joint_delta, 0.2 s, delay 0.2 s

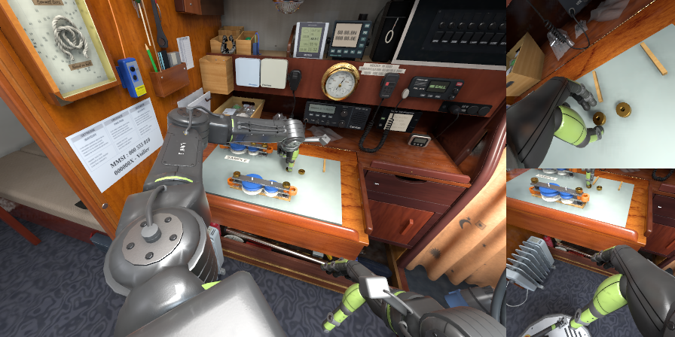R joints 24 -7 -44 120 -146 101 -145, 282 141 63, -42 30 -86, 73 67 -12, 96, tips 15 -12 123, 21 106 124, 4 106 125, -13 107 122, -28 104 102. L joints 92 73 -105 86 54 -65 77, 511 548 43, 0 0 -100, -62 -79 0, 35, tips 15 -22 124, 23 -72 125, 6 -72 125, -10 -40 66, -21 -39 59. Torso joints 347. Base. Head 59 38. Camera 65 78 527, 40 67 -62, 86 -51 0

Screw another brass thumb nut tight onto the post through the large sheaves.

R500500500499500500500500 L483494497492493516511501t500500500i500500500m500500500r500500500l500499499 B500500500
